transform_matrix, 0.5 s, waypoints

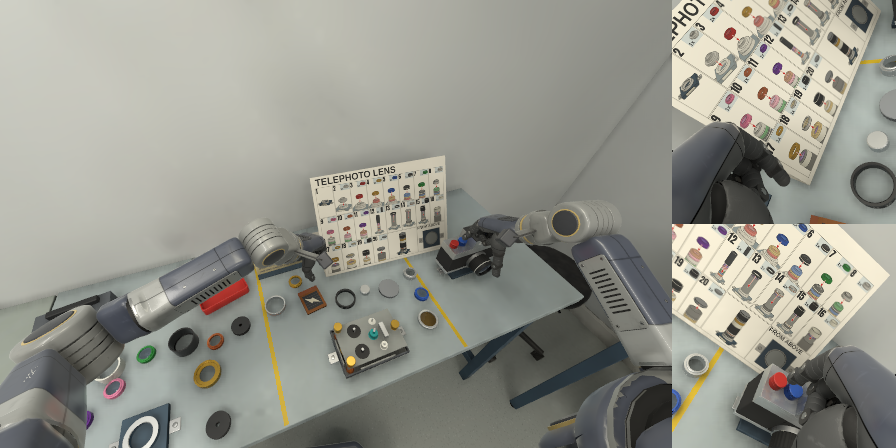R 484 -399 191, 0 0 -100, 98 17 0, 70, tips 15 -13 123, 15 102 125, 6 43 74, -10 40 66, -21 39 60. L 518 -7 140, -4 -8 -100, -86 51 0, 21, tips 15 -21 125, 15 -72 126, 6 -43 74, -10 -40 66, -21 -40 59. Base. Camera 115 -11 701, 70 -8 -71, -11 -99 0
right matrix: -0.173 0.985 -0.005 0.484 0.985 0.173 0.003 -0.399 0.004 -0.004 -1.000 0.191; gripper: 0.070; thumb: 0.015 -0.013 0.123; index: 0.015 0.102 0.125; middle: 0.006 0.043 0.074; ring: -0.010 0.040 0.066; little: -0.021 0.039 0.060
left matrix: -0.504 -0.863 -0.044 0.518 -0.859 0.506 -0.078 -0.007 0.090 -0.001 -0.996 0.140; gripper: 0.021; thumb: 0.015 -0.021 0.125; index: 0.015 -0.072 0.126; middle: 0.006 -0.043 0.074; ring: -0.010 -0.040 0.066; little: -0.021 -0.040 0.059
base: 0.000 0.000 0.000

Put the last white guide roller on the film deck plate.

right matrix: -0.179 0.984 -0.001 0.484 0.984 0.179 0.003 -0.399 0.004 0.000 -1.000 0.192; gripper: 0.071; thumb: 0.015 -0.012 0.123; index: 0.015 0.106 0.124; middle: 0.006 0.043 0.075; ring: -0.010 0.040 0.067; little: -0.022 0.039 0.060
left matrix: -0.001 -1.000 -0.003 0.580 -0.991 0.002 -0.136 0.068 0.136 0.003 -0.991 0.142; middle: 0.006 -0.043 0.073; little: -0.022 -0.039 0.059
base: -0.001 0.000 0.000
